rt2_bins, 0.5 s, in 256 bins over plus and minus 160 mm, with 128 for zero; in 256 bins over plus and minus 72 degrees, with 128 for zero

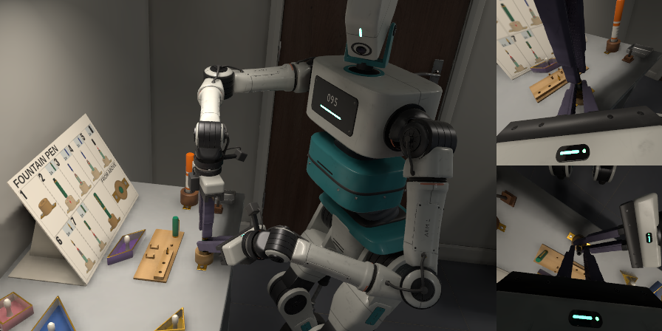R 473 16 99, 1 0 -100, 5 100 1, 22. L 472 18 53, 41 -78 -47, -89 -46 0, 15. Camera 779 943 782, -36 -82 -45, -93 37 7

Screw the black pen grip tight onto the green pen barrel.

0 128 129 128 128 128 158 211 128 128 128 128 128 128 255
